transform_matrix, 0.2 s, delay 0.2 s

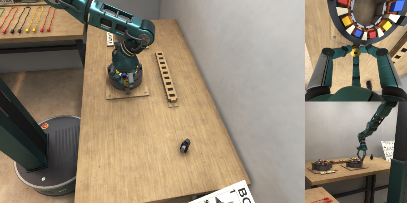R 482 -154 86, 0 0 -100, 92 -38 0, 21, tips 0 -20 151, 15 9 150, -16 9 151. Base. Camera 387 -712 665, 22 58 -78, 95 -30 5
matrix: 0.380 0.925 0.002 0.482 0.925 -0.380 0.000 -0.154 0.001 0.001 -1.000 0.086; gripper: 0.021; thumb: 0.000 -0.020 0.151; index: 0.015 0.009 0.150; middle: -0.016 0.009 0.151
base: 0.000 0.000 0.000

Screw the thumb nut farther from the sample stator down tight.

matrix: 0.968 0.253 0.005 0.480 0.253 -0.968 0.001 -0.154 0.005 0.000 -1.000 0.087; gripper: 0.007; thumb: 0.000 0.001 0.140; index: -0.007 -0.005 0.136; middle: 0.010 -0.007 0.133
